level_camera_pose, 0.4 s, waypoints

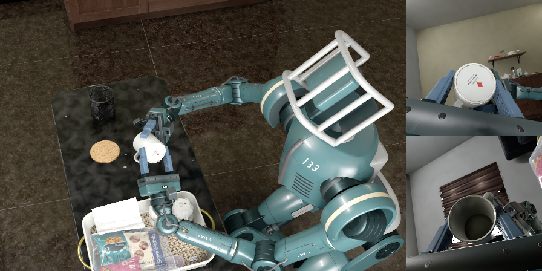R -102 1222 1051, -29 -20 -93, 11 96 -24, 66. L -79 1213 1022, -20 -51 84, 81 39 43, 65. Camera 1483, 4 74 67, 100 -5 0
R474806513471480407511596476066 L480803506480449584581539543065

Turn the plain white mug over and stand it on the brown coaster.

R475806513471480406511597477056 L480803506480449584581539543086
